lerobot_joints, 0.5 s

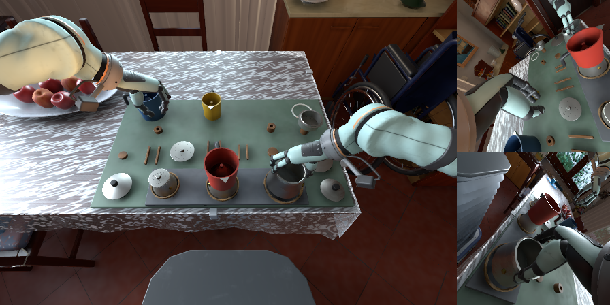R joints 46 74 -46 131 103 -62 -2, 369 -156 876, 0 1 -100, 18 98 1, 71, tips 13 -2 105, 18 82 106, 3 83 105. L joints 74 77 -58 115 113 -63 12, 482 173 970, 0 1 -100, -50 86 1, 15, tips 12 -26 104, 18 -53 105, 4 -53 105. Torso joints 211. Head 0 49. Camera 154 0 1318, 52 0 -85, 0 -100 0
{"right_j1.pos": 45.8, "right_j2.pos": 73.7, "right_j3.pos": -45.7, "right_j4.pos": 131.2, "right_j5.pos": 102.6, "right_j6.pos": -61.9, "right_j7.pos": -2.0, "right_grip.pos": 89, "right_thumb_x.pos": 12.8, "right_thumb_y.pos": -1.7, "right_thumb_z.pos": 105.3, "right_index_x.pos": 17.7, "right_index_y.pos": 81.9, "right_index_z.pos": 105.9, "right_middle_x.pos": 3.1, "right_middle_y.pos": 82.6, "right_middle_z.pos": 105.2, "left_j1.pos": 73.7, "left_j2.pos": 76.6, "left_j3.pos": -57.8, "left_j4.pos": 115.4, "left_j5.pos": 112.7, "left_j6.pos": -63.1, "left_j7.pos": 11.8, "left_grip.pos": 18, "left_thumb_x.pos": 12.3, "left_thumb_y.pos": -25.9, "left_thumb_z.pos": 104.2, "left_index_x.pos": 17.7, "left_index_y.pos": -53.2, "left_index_z.pos": 105.3, "left_middle_x.pos": 3.6, "left_middle_y.pos": -53.4, "left_middle_z.pos": 105.0, "t1.pos": 211.3, "pan.pos": 0.1, "tilt.pos": 49.1}

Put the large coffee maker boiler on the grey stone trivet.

{"right_j1.pos": 44.6, "right_j2.pos": 73.0, "right_j3.pos": -46.6, "right_j4.pos": 131.8, "right_j5.pos": 98.7, "right_j6.pos": -61.7, "right_j7.pos": -1.1, "right_grip.pos": 70, "right_thumb_x.pos": 13.9, "right_thumb_y.pos": 29.4, "right_thumb_z.pos": 104.3, "right_index_x.pos": 16.8, "right_index_y.pos": 61.7, "right_index_z.pos": 107.1, "right_middle_x.pos": 3.4, "right_middle_y.pos": 72.0, "right_middle_z.pos": 104.6, "left_j1.pos": 73.7, "left_j2.pos": 76.6, "left_j3.pos": -57.8, "left_j4.pos": 115.4, "left_j5.pos": 112.7, "left_j6.pos": -63.0, "left_j7.pos": 11.7, "left_grip.pos": 19, "left_thumb_x.pos": 12.4, "left_thumb_y.pos": -25.6, "left_thumb_z.pos": 104.2, "left_index_x.pos": 17.6, "left_index_y.pos": -53.4, "left_index_z.pos": 105.4, "left_middle_x.pos": 3.6, "left_middle_y.pos": -53.5, "left_middle_z.pos": 105.0, "t1.pos": 211.4, "pan.pos": 0.1, "tilt.pos": 49.1}
